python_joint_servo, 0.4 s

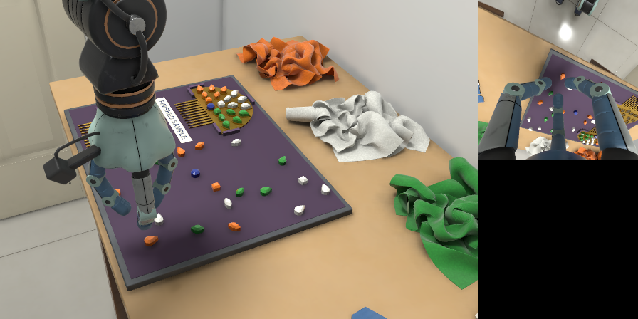R joints -7 15 123 -3 33 -76, 371 46 902, 0 0 -100, 9 100 0, 25, tips 0 -21 147, 18 10 146, -17 10 146. Torso joints 251. Base. Camera 278 -388 1335, 36 69 -63, 90 -43 3
arm.servo_j([-0.121, 0.255, 2.153, -0.044, 0.576, -1.329])
arm.gripper.move(0.025)
arm.move_thumb(0.000, -0.021, 0.147)
arm.move_index(0.018, 0.010, 0.146)
arm.move_middle(-0.017, 0.010, 0.146)
torso.move(0.251)
base.move(0.000, 0.000, 0.000)

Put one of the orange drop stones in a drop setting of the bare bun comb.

arm.servo_j([-0.339, 0.340, 2.105, -0.091, 0.552, -1.032])
arm.move_index(0.018, 0.010, 0.147)
arm.move_middle(-0.018, 0.010, 0.147)
